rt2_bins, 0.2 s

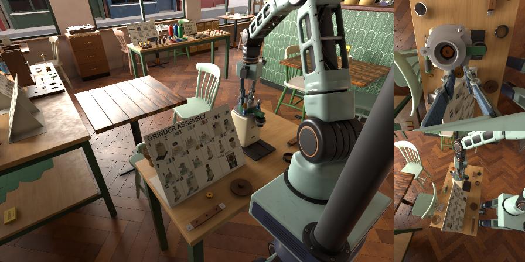R 486 -211 265, -1 1 -100, -96 -28 0, 24. Base. Camera -136 486 734, 68 -46 -57, -58 -82 -3

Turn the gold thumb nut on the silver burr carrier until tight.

0 128 128 128 129 128 55 231 128 128 128
